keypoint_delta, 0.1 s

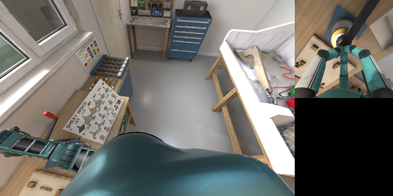R -616 619 79, -4 100 4, 100 4 8, 0, tips 0 -6 153, 7 4 154, -8 5 153. Base. Camera 832, 0 83 56, 100 0 0

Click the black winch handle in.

R500504500t500505497i493496496m505497497 B500500500
